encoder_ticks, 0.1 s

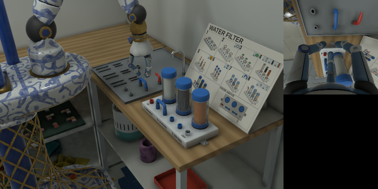R joints -5 28 -32 126 34 30 -25, 411 -142 122, 7 0 -100, 88 -47 6, 28, tips 0 -22 146, 19 11 146, -19 11 146. Torso joints 585. Base. Camera -135 -1278 782, 36 77 -52, 89 -45 -6
1989,2368,1678,3484,2431,2392,1763,28,0,-22,146,19,11,146,-19,11,146,585,0,0,2048

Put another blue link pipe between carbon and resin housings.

1965,2401,1714,3476,2462,2364,1791,28,0,-22,147,19,11,146,-19,11,146,585,0,0,2048
